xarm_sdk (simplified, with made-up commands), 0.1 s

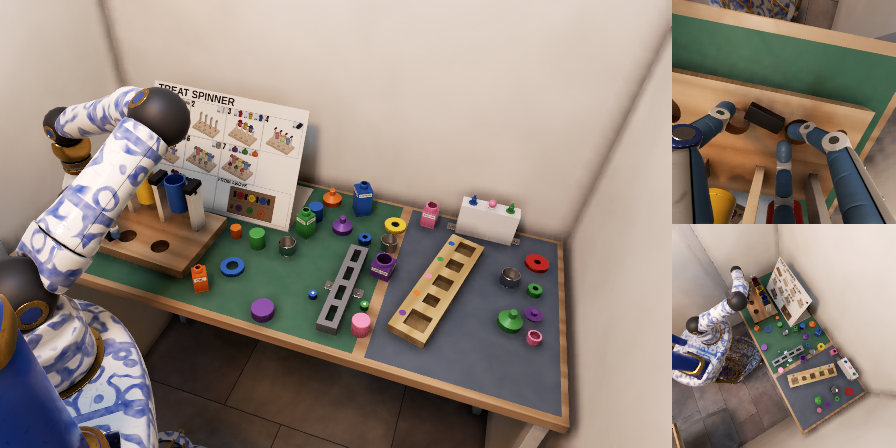R 470 -74 59, 0 0 -100, 87 49 0, 48, tips 0 -68 147, 12 7 147, -12 7 147. Base. Camera -538 -232 838, 69 -31 -66, -37 -93 5
arm.set_servo_cartesian([470.1, -74.5, 59.1, -180.0, 0.2, 119.6])
arm.set_gripper_position(285)
arm.move_thumb(0.0, -67.7, 146.8)
arm.move_index(11.9, 6.7, 146.8)
arm.move_middle(-12.3, 7.1, 146.9)
base.move(0.0, 0.0, 0.0)

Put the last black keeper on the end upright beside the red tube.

arm.set_servo_cartesian([470.2, -74.5, 44.8, -180.0, 0.2, 119.5])
arm.set_gripper_position(284)
arm.move_thumb(0.0, -68.0, 146.8)
arm.move_index(11.5, 7.1, 147.2)
arm.move_middle(-12.0, 7.7, 147.1)
base.move(-0.1, 0.0, 0.0)
